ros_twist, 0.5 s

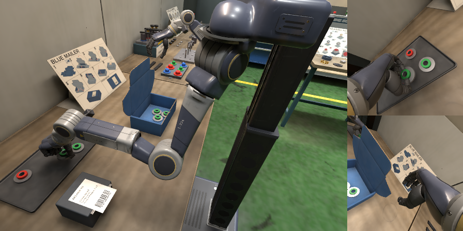R 430 -249 1120, 16 9 -98, 85 49 19, 42, tips 15 18 124, 21 75 125, 4 76 126, -12 76 122, -28 78 109. L 572 328 895, 0 0 -100, -100 7 0, 15, tips 17 -24 107, 18 -66 108, 6 -43 69, -10 -40 61, -21 -40 55. Base. Camera 69 676 1481, 20 -77 -61, -95 -30 8

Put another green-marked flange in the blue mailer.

right_twist: {linear: {x: 0.000, y: 0.000, z: 0.000}, angular: {x: 0.00, y: 0.00, z: 0.00}}
right_gripper: {position: 0.042}
right_thumb: {thumb_x: 0.000, thumb_y: 0.000, thumb_z: 0.000}
right_index: {index_x: 0.000, index_y: 0.000, index_z: 0.000}
right_middle: {middle_x: 0.000, middle_y: 0.000, middle_z: 0.000}
right_ring: {ring_x: 0.000, ring_y: 0.000, ring_z: 0.000}
right_little: {little_x: 0.000, little_y: 0.000, little_z: 0.000}
left_twist: {linear: {x: -0.200, y: -0.151, z: 0.071}, angular: {x: 0.00, y: 0.00, z: -1.05}}
left_gripper: {position: 0.001}
left_thumb: {thumb_x: 0.000, thumb_y: -0.003, thumb_z: -0.002}
left_index: {index_x: 0.001, index_y: 0.003, index_z: -0.002}
left_middle: {middle_x: 0.000, middle_y: 0.000, middle_z: -0.009}
left_ring: {ring_x: 0.000, ring_y: -0.001, ring_z: -0.006}
left_little: {little_x: -0.001, little_y: -0.003, little_z: -0.005}
cmd_vel: {linear: {x: 0.000, y: 0.000}, angular: {z: 0.000}}
